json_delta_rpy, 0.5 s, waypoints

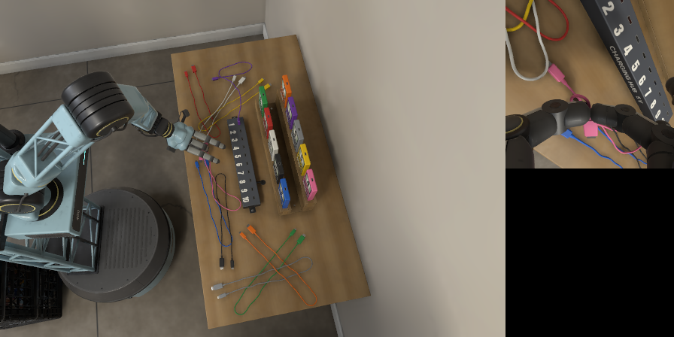R 569 230 71, 59 -7 -80, 68 -48 55, 0, tips 0 -11 158, 30 95 175, 0 10 159, -30 95 177. Base. Camera 737 -374 1420, 2 35 -94, 100 -6 0

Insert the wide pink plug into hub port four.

{"arm": {"position": {"x": 39.0, "y": 6.7, "z": 25.1}, "rotation": {"roll": 26.2, "pitch": -16.1, "yaw": -32.5}, "thumb": {"thumb_x": 0.0, "thumb_y": 4.4, "thumb_z": -2.8}, "middle": {"middle_x": 0.0, "middle_y": -7.3, "middle_z": -4.0}, "ring": {"ring_x": 0.0, "ring_y": 0.2, "ring_z": -0.1}}, "base": {"forward": -0.1, "left": 0.0, "turn_left": 0.0}}
